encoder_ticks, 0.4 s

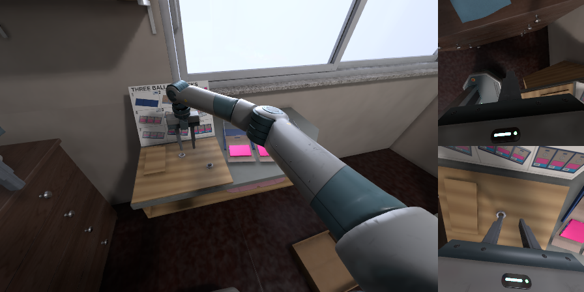R joints 84 1 -79 56 -101 96 49, 722 43 68, -1 0 -100, 8 -100 0, 46. L joints 96 76 -74 115 -80 108 -50, 468 469 212, 0 0 -100, 100 0 0, 0. Torso joints 584. Base. Head -9 40. Camera 139 -11 558, 75 -12 -65, -16 -99 0
3006,2055,1152,2682,901,3140,2610,46,3137,2916,1202,3355,1140,3280,1483,0,584,0,0,2048,1943,2508

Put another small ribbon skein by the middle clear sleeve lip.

2991,2003,1139,2626,888,3110,2599,46,3137,2915,1202,3356,1141,3280,1484,0,584,0,0,2048,1943,2508
